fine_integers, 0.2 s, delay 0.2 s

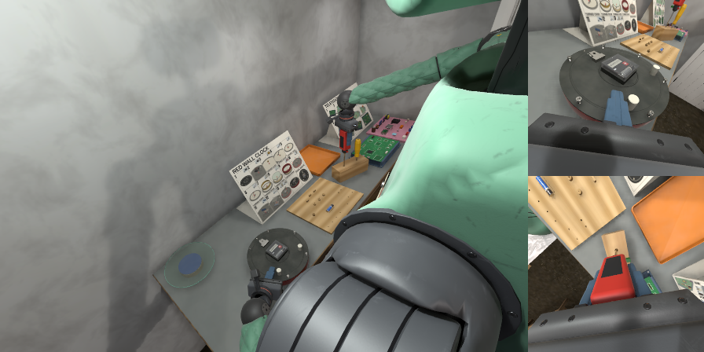R 579 -681 223, 0 1 -100, 93 -36 -1, 42. L 494 8 53, 46 -79 -40, -86 -50 0, 0. Base. Camera 68 314 888, 61 -52 -60, -72 -67 -16
57889,-68108,22297,-25850,-17684,-62,4184,49418,817,5319,19506,-11231,12803,0,0,0,0

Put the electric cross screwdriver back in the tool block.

57922,-68163,18398,-25862,-17680,-50,3185,49285,782,4325,19722,-11354,12542,0,-12,-6,-1
